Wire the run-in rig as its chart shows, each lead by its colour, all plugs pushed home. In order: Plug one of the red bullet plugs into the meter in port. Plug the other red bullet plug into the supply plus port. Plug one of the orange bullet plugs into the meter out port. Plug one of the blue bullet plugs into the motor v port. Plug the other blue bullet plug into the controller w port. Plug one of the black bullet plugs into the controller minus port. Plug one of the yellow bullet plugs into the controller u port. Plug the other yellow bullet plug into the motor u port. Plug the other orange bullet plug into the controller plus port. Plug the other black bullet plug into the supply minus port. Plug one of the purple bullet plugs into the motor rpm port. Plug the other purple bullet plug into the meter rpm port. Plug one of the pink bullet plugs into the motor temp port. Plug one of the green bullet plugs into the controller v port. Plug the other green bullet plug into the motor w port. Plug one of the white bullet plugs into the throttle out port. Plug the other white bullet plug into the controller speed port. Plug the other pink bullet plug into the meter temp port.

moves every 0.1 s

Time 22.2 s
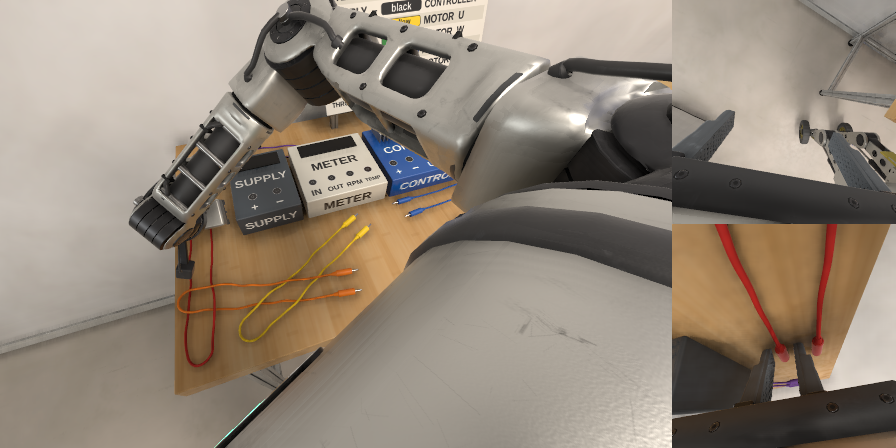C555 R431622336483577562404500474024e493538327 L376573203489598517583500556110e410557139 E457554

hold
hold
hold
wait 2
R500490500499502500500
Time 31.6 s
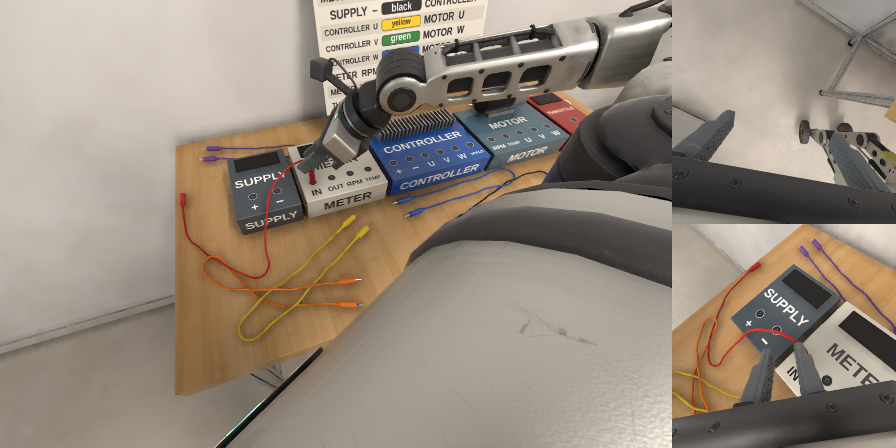C555 R484590343437577514522500598025e588533323 L376573203489598517583500556110e410557139 E457554

R482489495498484489500
R482489495499484489500
R482490496500484489500
R482492497500484490500
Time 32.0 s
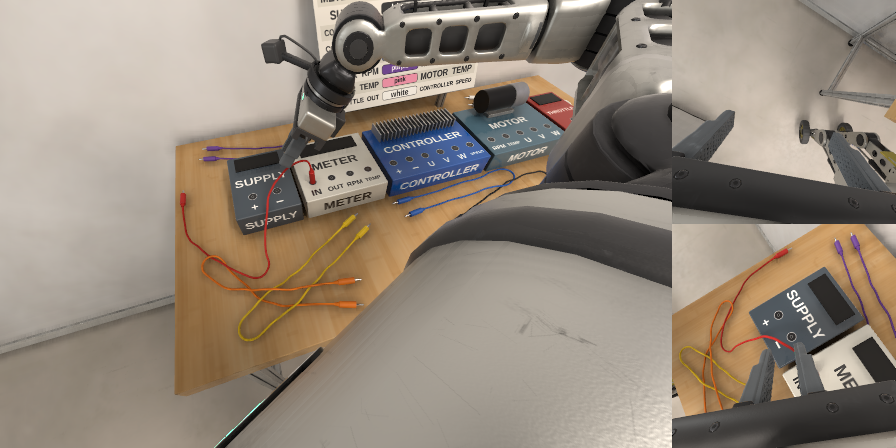C555 R477586341447585500501500600025e575533332 L376573203489598517583500556110e410557139 E457554

R482493497500485490500
R482494497502485490500
R482495497503485489500
R481497497503484489500
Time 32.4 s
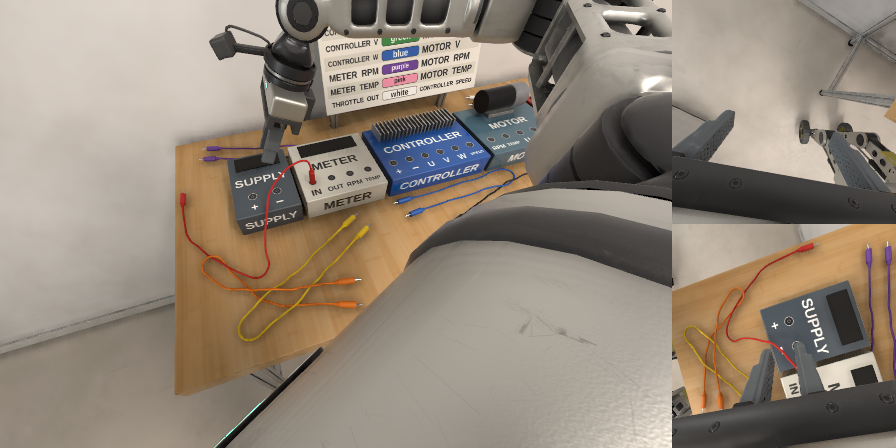C555 R468583340464593490475500597025e560531339 L376573203489598517583500556110e410557139 E457554

R481498498503484490500
R481500498504485491500
R480500498505485491500
R480501499505485491500
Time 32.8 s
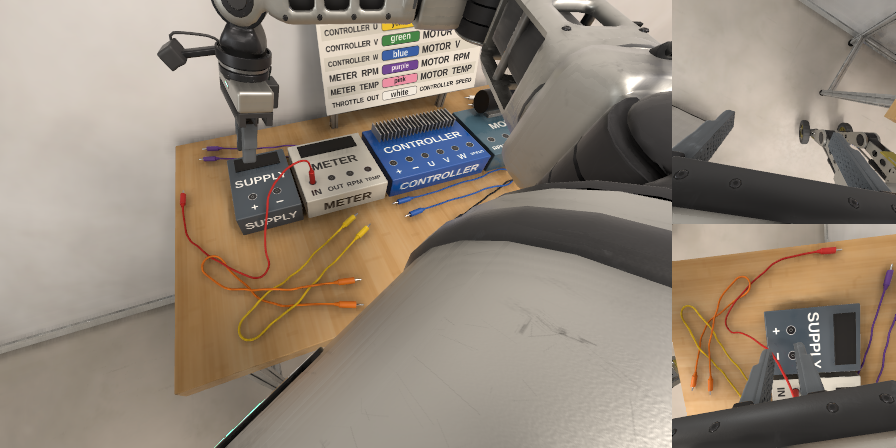C555 R461582339478597489456501590025e542529342 L376573203489598516583500556110e410557139 E457554

R480502499506485491500
R480502499506484491500
R479502499507484492500
R479502500507485493500
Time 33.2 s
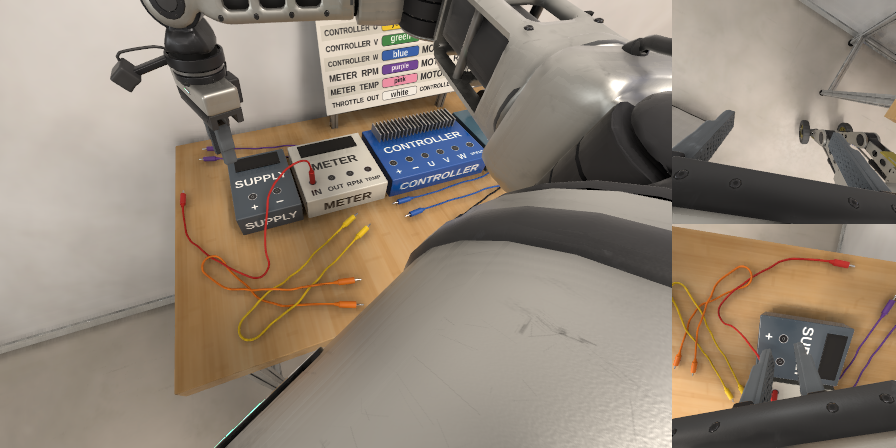C555 R452583339494600494436501577025e525527341 L376573203489598516583500556110e410557139 E457554

R479502500508485493500
R479501500508485493500
R478501500509484494500
R478501501509484494500
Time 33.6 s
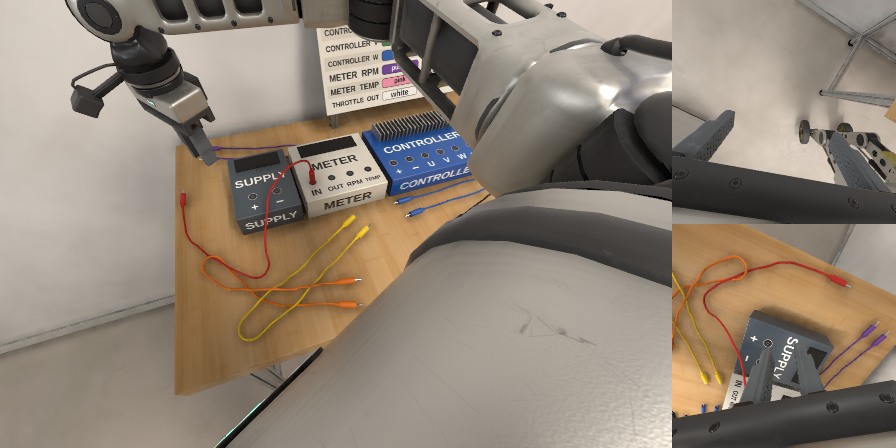C555 R443584339505600505420501561025e511526337 L376573203489598516583500556110e410557139 E457554

R478501501509484495500
R478501501510485495500e473495485
R477501501510485496500e474494484
R476501501510484497500
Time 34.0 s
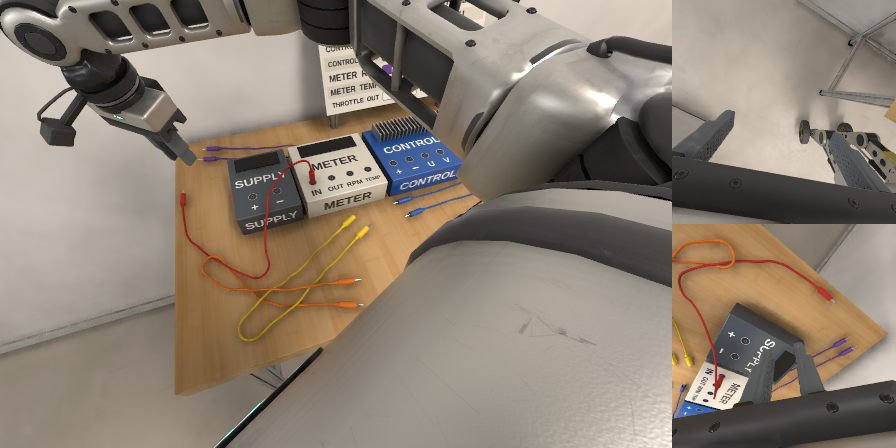C555 R432584339510597522407501538025e498524330 L376573203489598516583500556110e410557139 E457554

R478503501510484497500
R479506501510485498500
R481510501510485499500
R484514501510485499500
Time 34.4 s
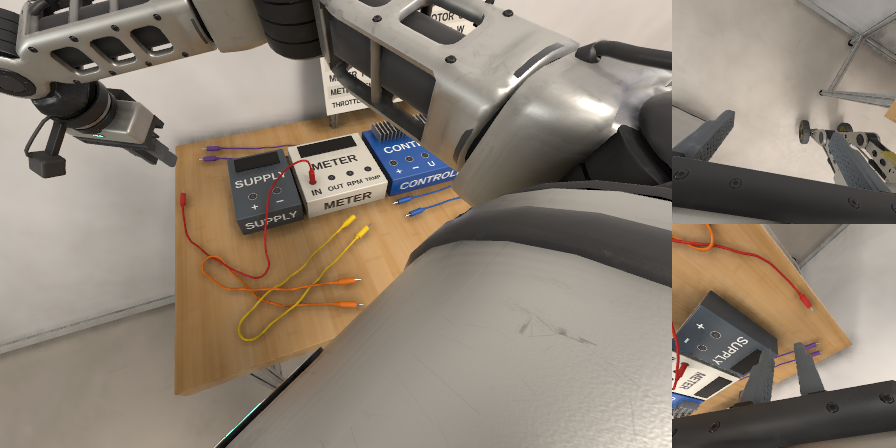C555 R423587340507592538401501516025e490525325 L376573203489598517583500556110e410557139 E457554

R486520501510486499500
R488524501509487500500
R490529501509487501500
R493533500509487501500
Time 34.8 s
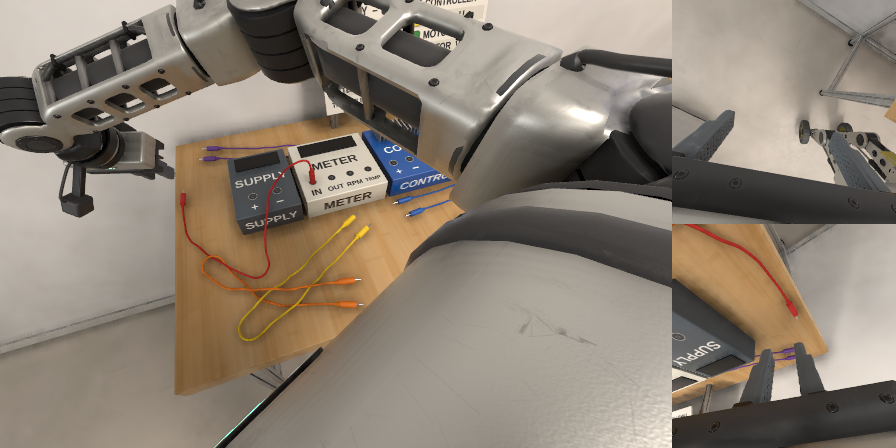C555 R418597340498586552400501496025e487530322 L376573203489598517583500556110e410557139 E457554

R494535500508487501500e497513497
R495535501508487502500
R496531501507489502500
R497525500505492501500
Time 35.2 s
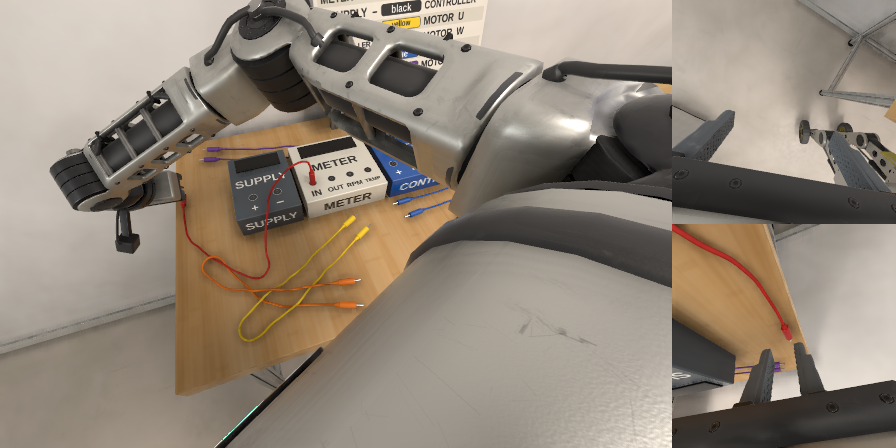C555 R416612340487579560403501477025e486537321 L376573203489598517583500556110e410557139 E457554

R498514500503495501500
R499505500
L500500500
hold
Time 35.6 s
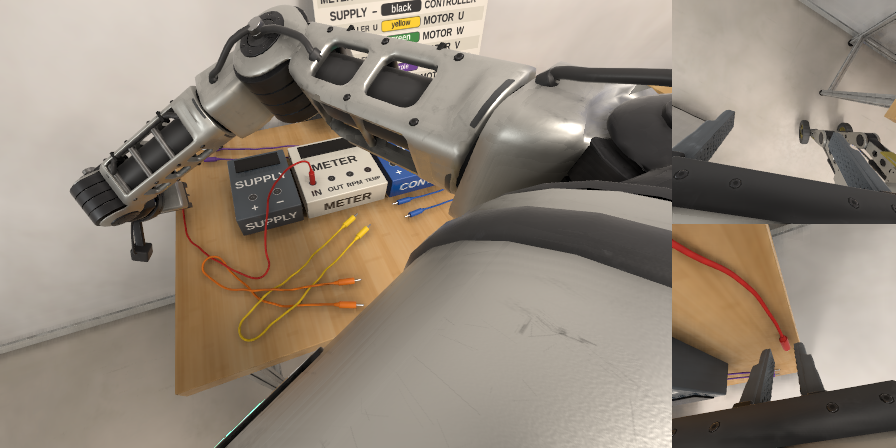C555 R415615341483577561404501473025e486539321 L376573203489598517583500556110e410557139 E457554

R500500500500500500495
R499501504
R498504510501500501500
R496506515
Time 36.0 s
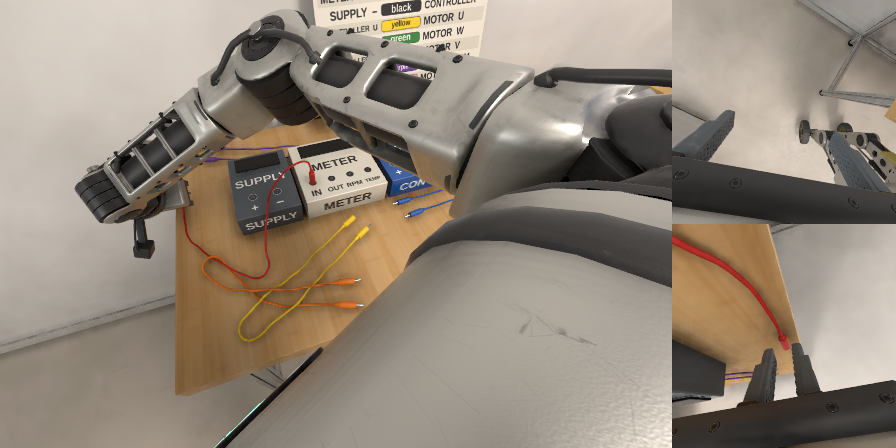C555 R414617343483577562404500473020e486540321 L376573203489598517583500556110e410557139 E457554

R495507518
R496509514
R498512508
R499511504
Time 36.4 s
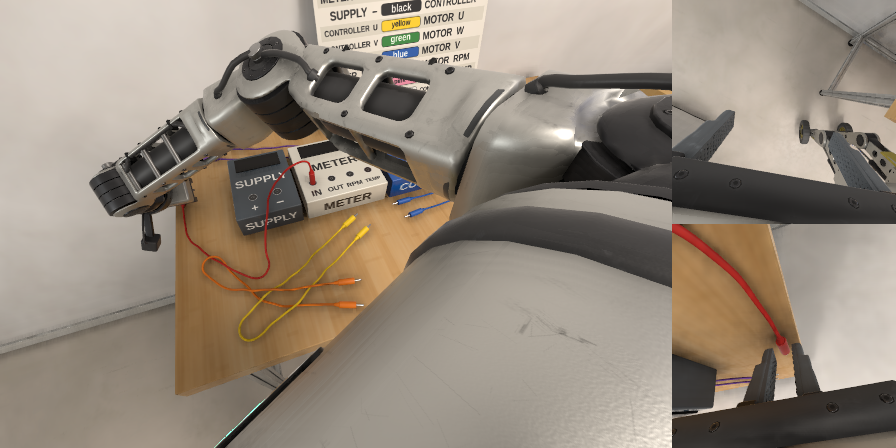C555 R413620348483577562404500473020e486544320 L376573203489598517583500556110e410557139 E457554

R499508501500500500480
R499504500
R498502499
hold
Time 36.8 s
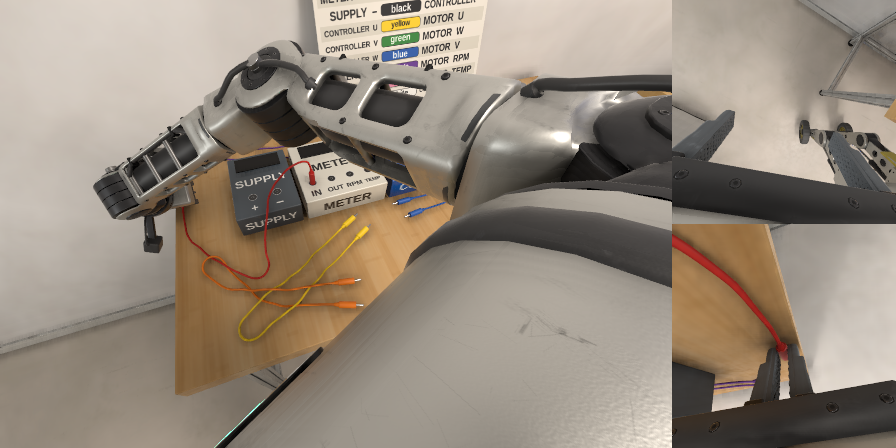C555 R412622349483576562404500473011e485545319 L376573203489598517583500556110e410557139 E457554

R499501499
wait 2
R500491499499502500500
R500480499498504500500
R501467501497506499500
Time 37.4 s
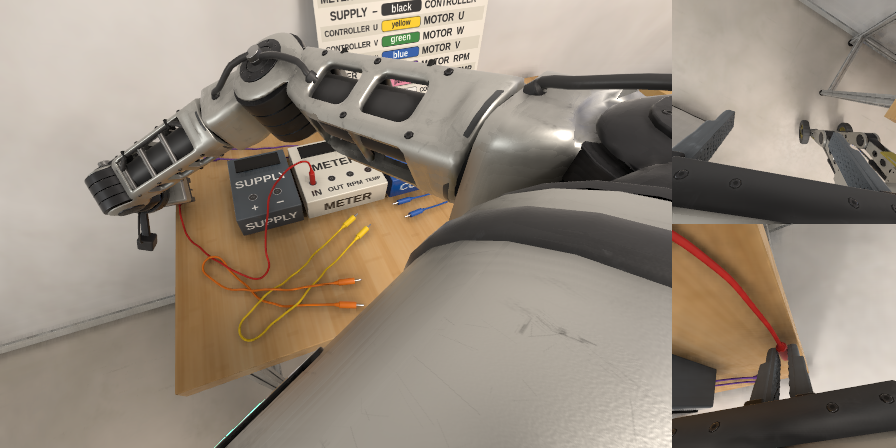C555 R413618348484577562403500476011e485543319 L376573203489598517583500556110e410557139 E457554

R502460501496508499500e499475504
R502455500496509499500
R502455499496509499500
R502456499495510499500
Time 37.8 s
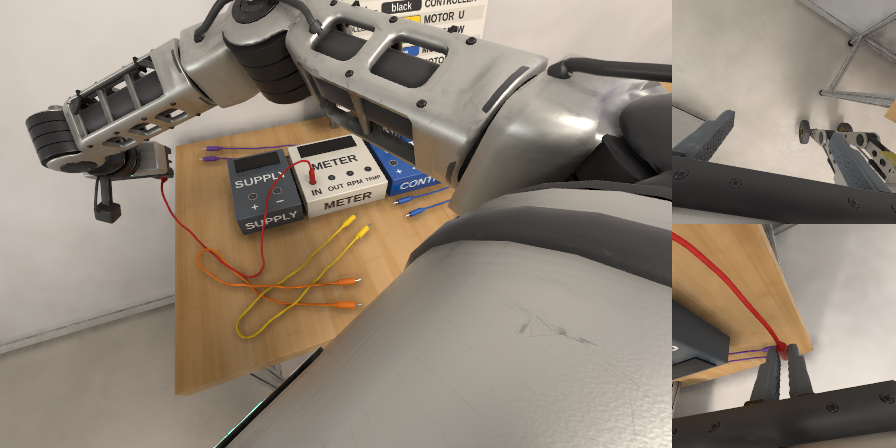C555 R413600348493581558401500488011e486532321 L376573203489598517583500556110e410557139 E457554

R503458499494511499500
R505466497493513500500
R507476495492515500500
R509486494492516500500
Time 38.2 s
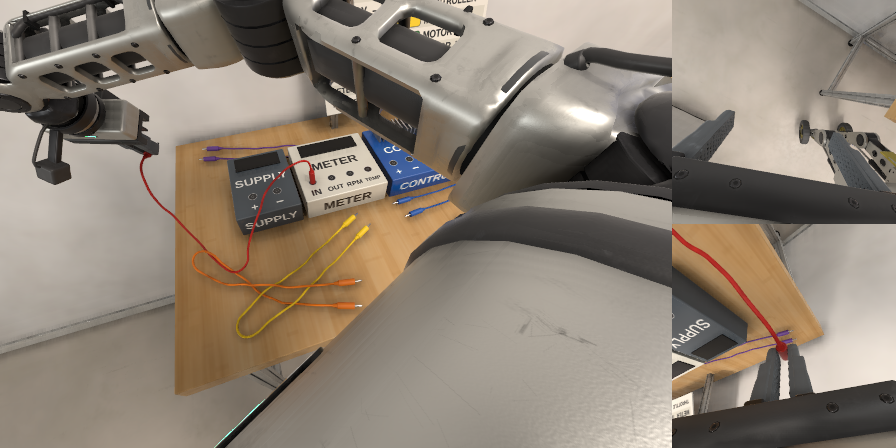C555 R415585347503587550400500507011e485526320 L376573203489598517583500556110e410557139 E457554

R509492493492517501500
R509495493492517502500
R509495492492517502500e500495499
R509495493492517502500
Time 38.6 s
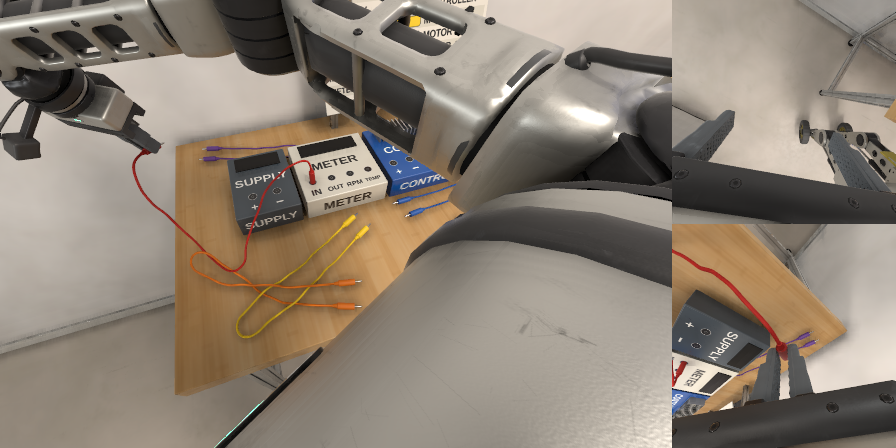C555 R419582344511592539404499528011e485525319 L376573203489598517583500556110e410557139 E457554

R509494492492517503500
R509494493492517504500
R508494493492517504500
R508495492492517504500
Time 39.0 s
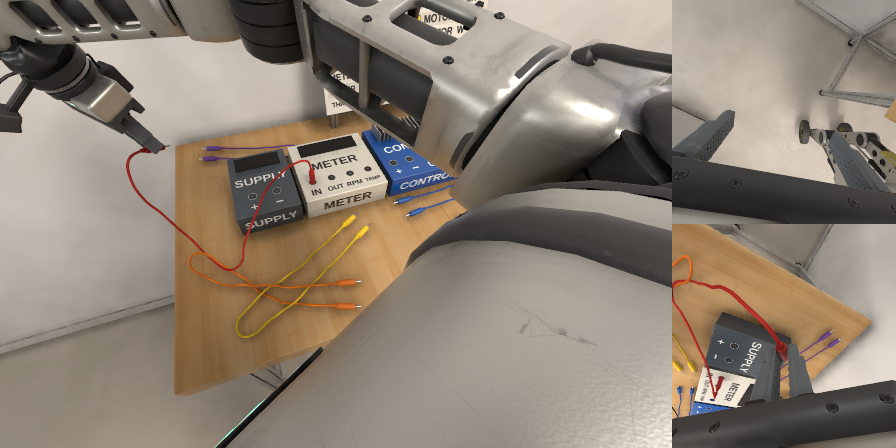C555 R423579340514596523416500554011e487524321 L376572203489598517583500556110e410557139 E457554

R508495493493517505500
R508496493493517506500
R508497493494517506500
R508498493494517506500
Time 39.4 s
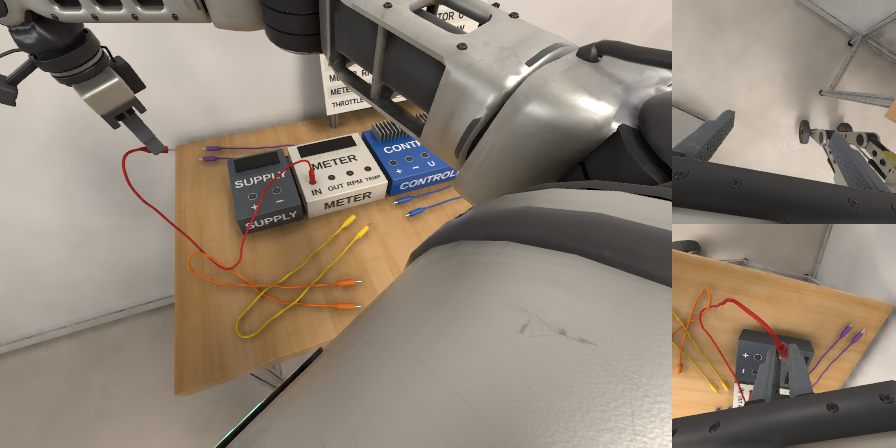C555 R426577337510599510433500574011e493524326 L376573203489598517583500556110e410557139 E457554

R509498493494516506500
R509499494495516507500e522498514
R509500495495517507500e524501514
R510500495495517508500e523502514
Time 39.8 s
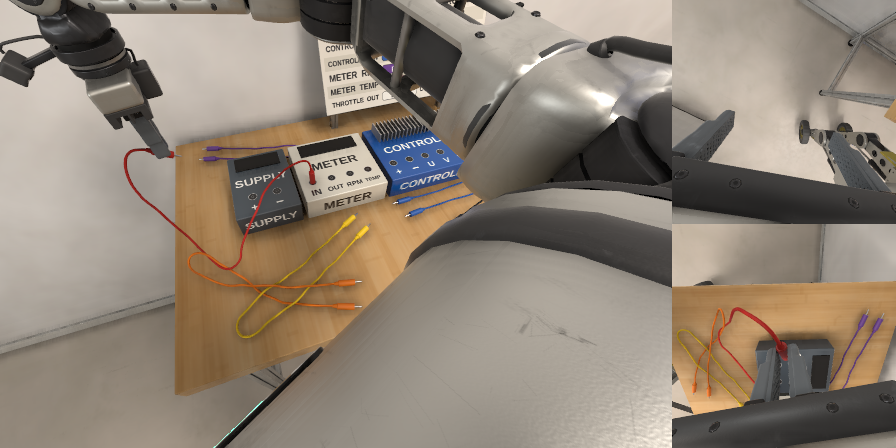C555 R430577335501600501453500588011e502525332 L376573203489598517583500556110e410557139 E457554

R510501495496517508500
R510502495497517508500
R510502496497517508500
R511503496498517508500
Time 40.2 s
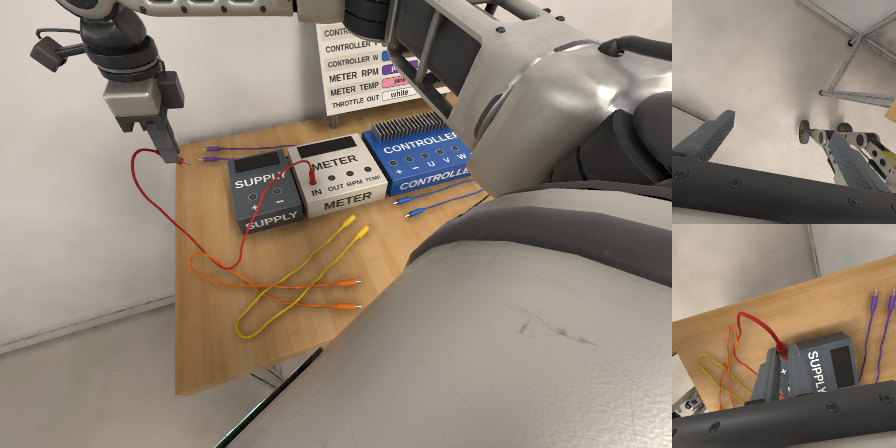C555 R434578333490599498474500596011e513526338 L376573203489598517583500556110e410557139 E457554

R511504497498517508500
R511504497498517508500
R511504497499517509500
R511503497500517509500
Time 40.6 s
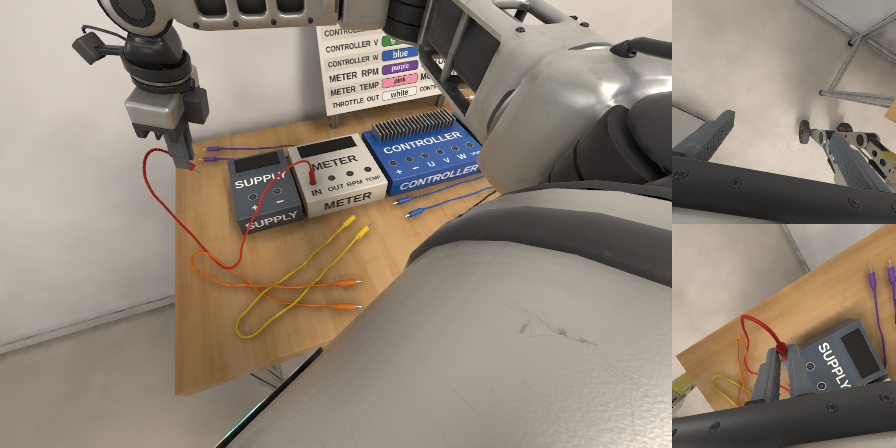C555 R439580331476597500502500600011e524528341 L376573203489598517583500556110e410557139 E457554

R512503497501516508500
R512504498501516508500
R512504498501517508500
R512504498502517508500e518500501
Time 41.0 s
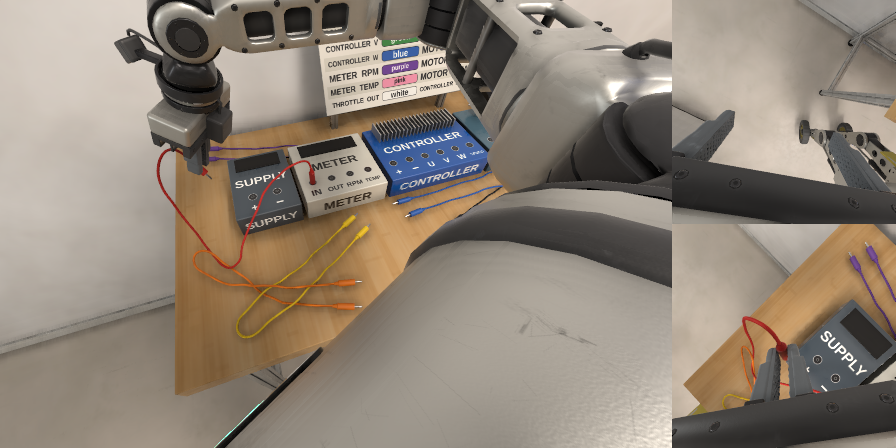C555 R444581330465593509526501596011e534530342 L376573203489598517583500556110e410557139 E457554

R512503499503517508500
R512502499503517508500
R512503499503517507500
R512503499504517507500
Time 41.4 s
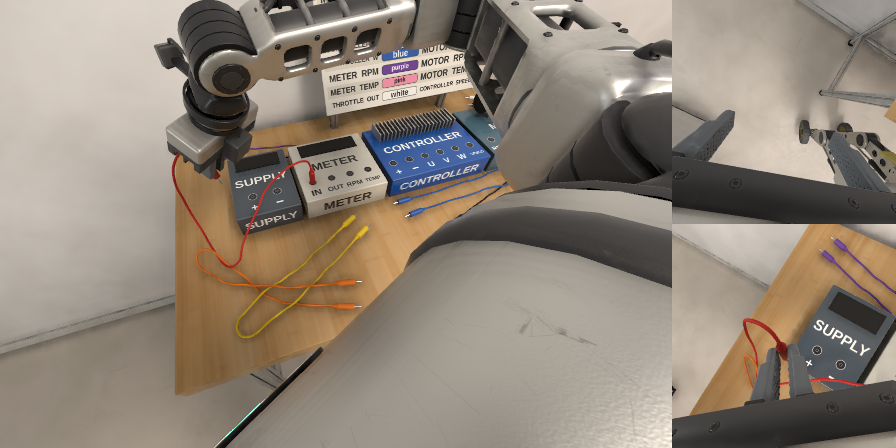C555 R449582329458588523550501587011e540531342 L376573203489598517583500556110e410557139 E457554

R513503499505518507500
R514503499506518507500
R513503500506517506500
R511502503506517506500
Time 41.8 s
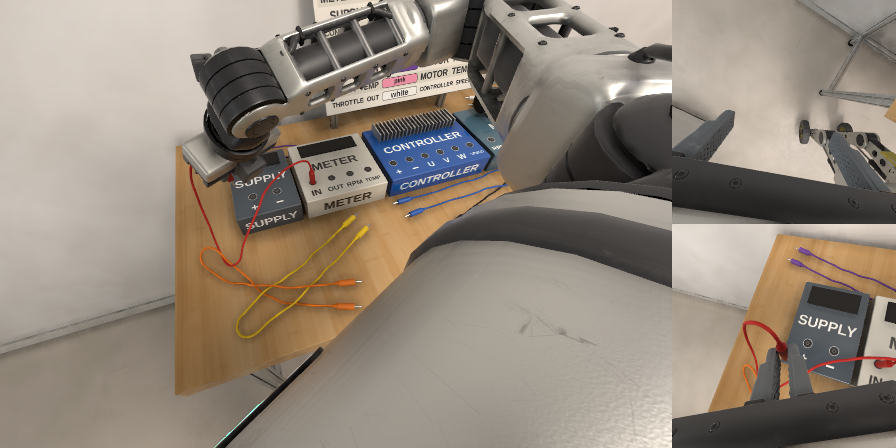C555 R455583329458582539568500573011e541534342 L376573203489598517583500556110e410557139 E457554

R508501507506517506500
R503499513507517505500e487504500
R499500518507517504500e484503500
R497507518507516504500e482506499
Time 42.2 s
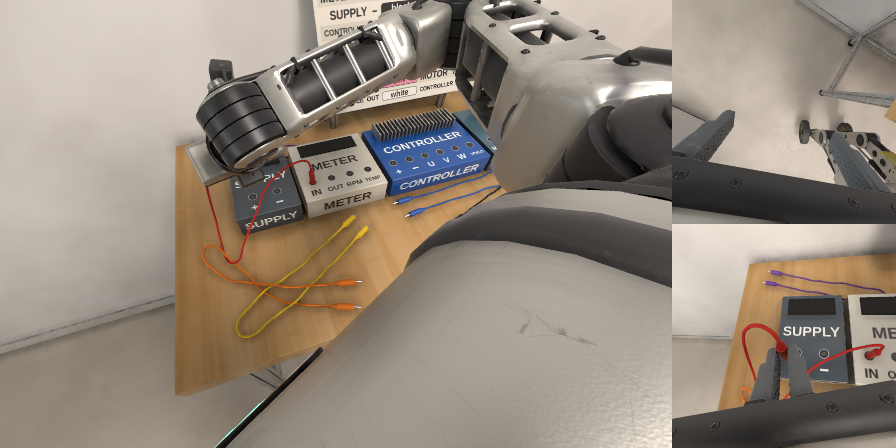C555 R457584333463574557584500554011e536536342 L376573203489598517583500556110e410557139 E457554

R498518515507514503500
R499530510506512502500
R500537504504509502500
R501533501503506502500
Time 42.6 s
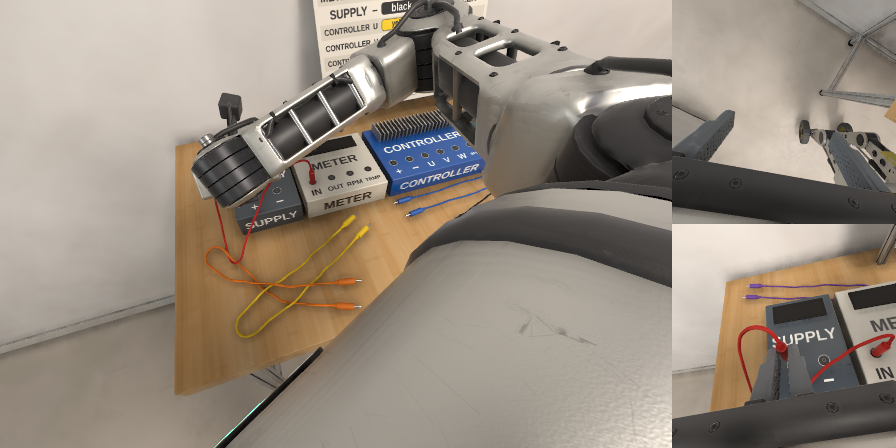C555 R456595339474566570594500535011e529544341 L376573203489598517583500556110e410557139 E457554

R501524500502504501500e493512497
R501512500
hold
hold
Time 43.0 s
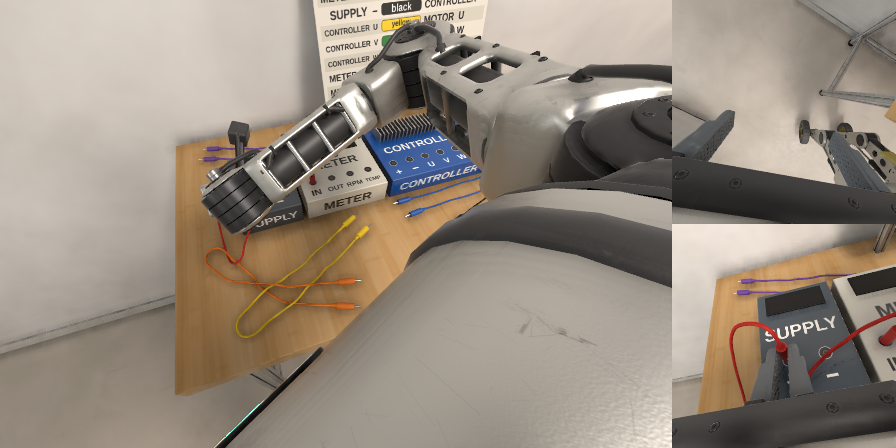C555 R457601339476565572595500532011e527547340 L376573203489598517583500556110e410557139 E457554

R500500500
hold
R499501500
R499502501
R500504501
R500505500
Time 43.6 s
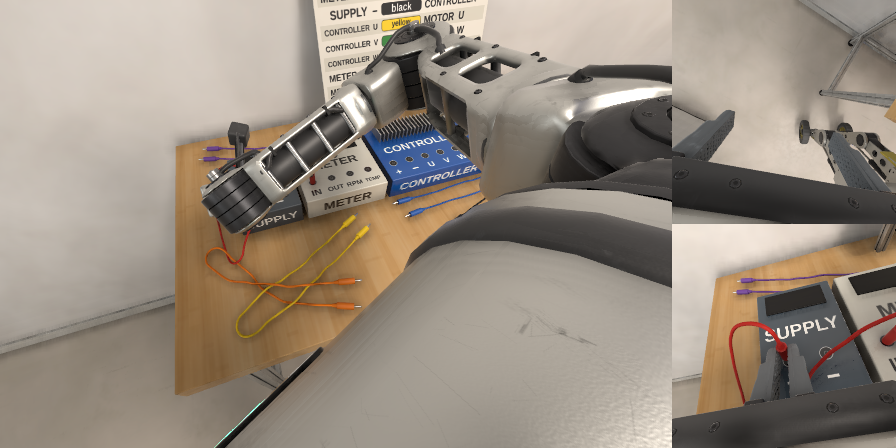C555 R456602339476565572595500532011e527548339 L376573203489598517583500556110e410557139 E457554

R500506500
R500506500
R500506500
R500507500
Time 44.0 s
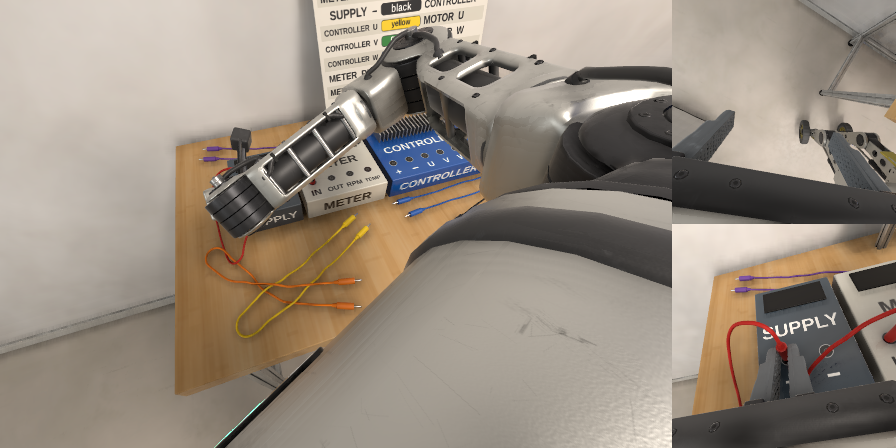C555 R457604339476564573595500532011e526549339 L376573203489598517583500556110e410557139 E457554

R500508500
R500508500
R500509500
R500511500
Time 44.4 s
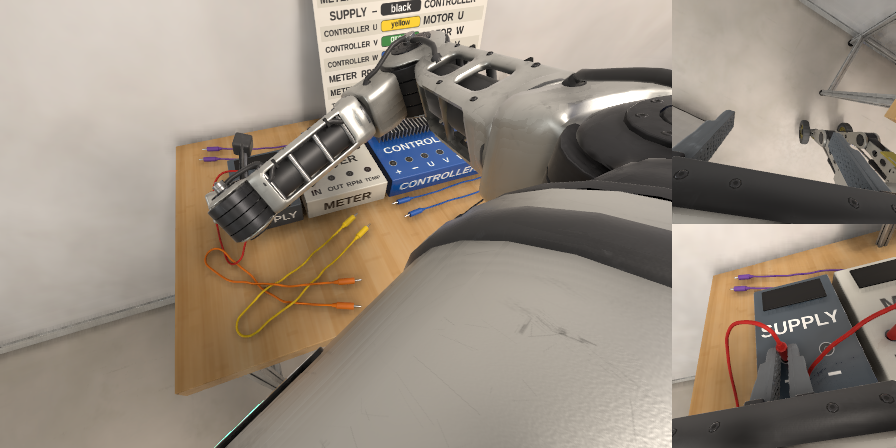C555 R457606339476564573595500531011e526550339 L376573203489598517583500556110e410557140 E457554

R499511500
R499512500
R500514500
R499501501498500499500
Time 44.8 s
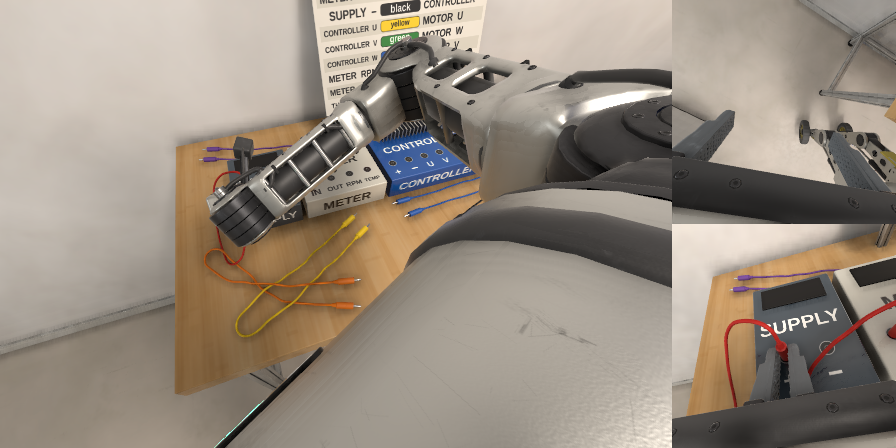C555 R456607340476562574595500531012e526551339 L376573203489598517583500556110e410557140 E457554

hold
R499498500
hold
hold
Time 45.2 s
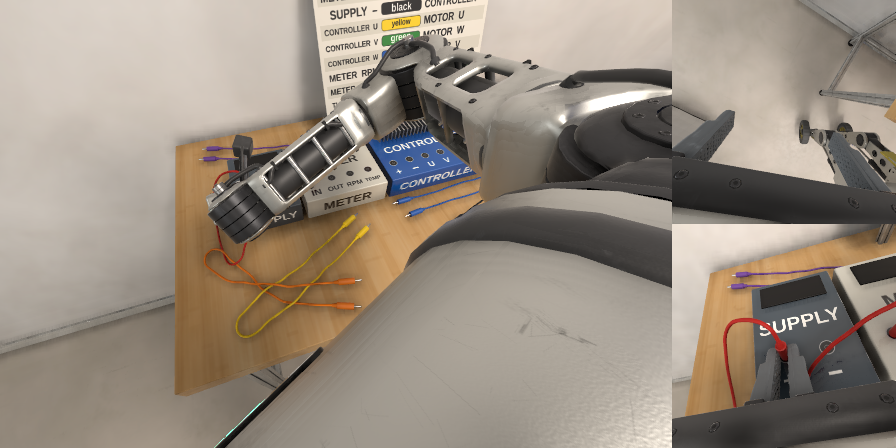C555 R457607339477564573595500531011e526551339 L376573203489598517583500556110e410557139 E457554

hold
R500500500500500500500
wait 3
R500500500500500500514
hold
hold
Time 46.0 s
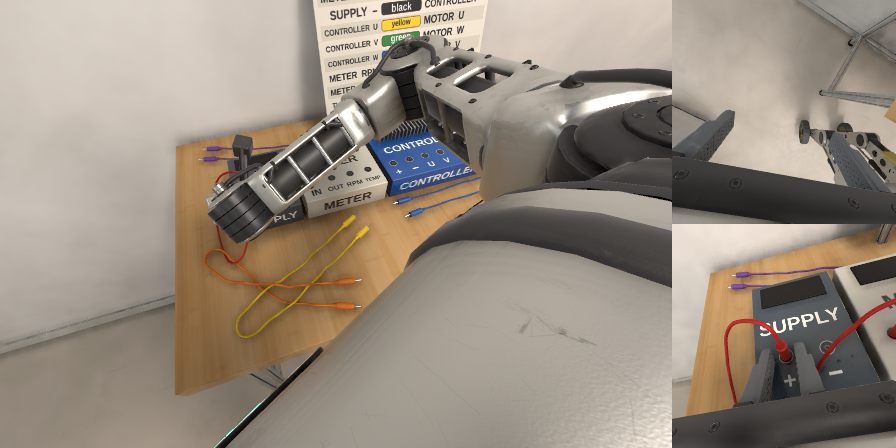C555 R457607339477564573595500531025e526551339 L376573203489598517583500556110e410557139 E457554

hold
R501499499
R502493494499499500500
R503486489
R505478484499500500500
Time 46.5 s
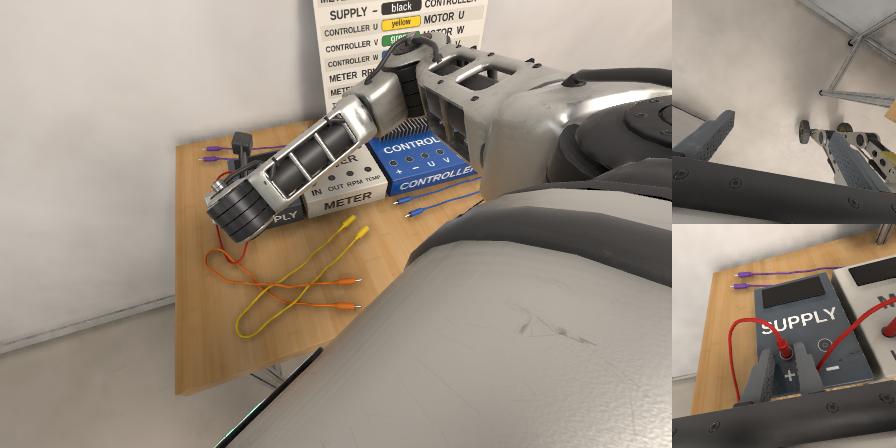C555 R457604337476565572595500532025e527550339 L376573203489598517583500556110e410557139 E457554

R507473481497500499500
R507469479493500498500e498485503
R507468480490500496500
R506469483488500496500
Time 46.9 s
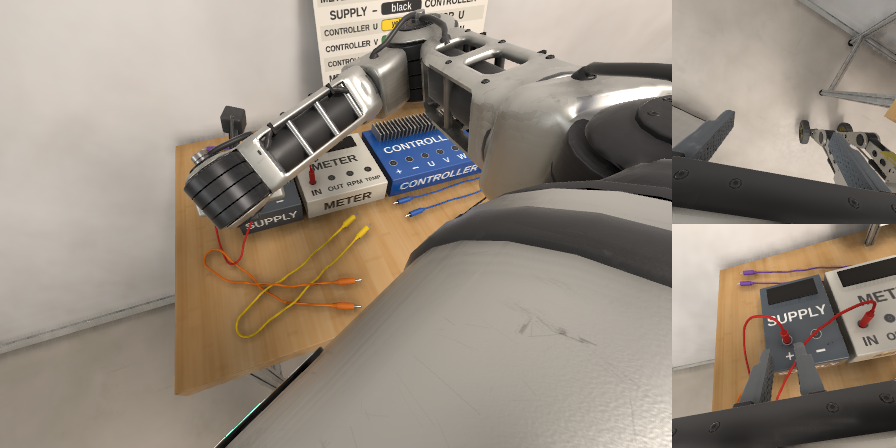C555 R460593329477570567595501532025e526544340 L376573203489598517583500556110e410557139 E457554

R505474486488500496500e500481502
R504481490491500497500e498479501
R502487493494500498500e499484501
R501494496e499492500
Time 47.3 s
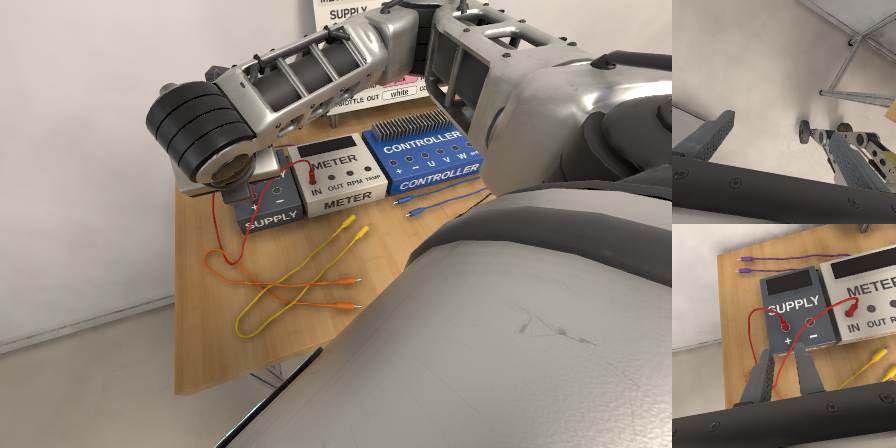C555 R462582324481581555595501532025e526537341 L376573203489598517583500556110e410557139 E457554

hold
hold
hold
hold
B500500498
